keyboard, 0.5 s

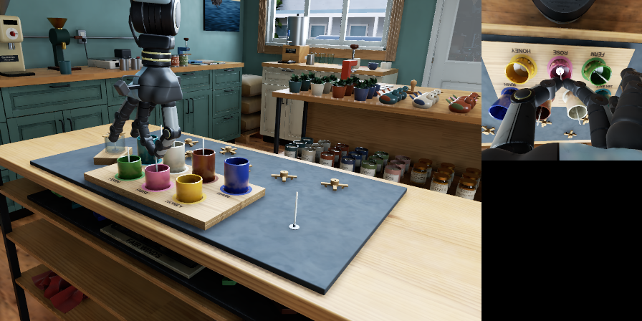R -182 240 783, -6 100 1, -80 -5 59, 0, tips 0 -11 176, 30 111 167, 0 11 178, -30 110 168. Camera 365, 1 32 95, 100 -3 0

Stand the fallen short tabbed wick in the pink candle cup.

> f17
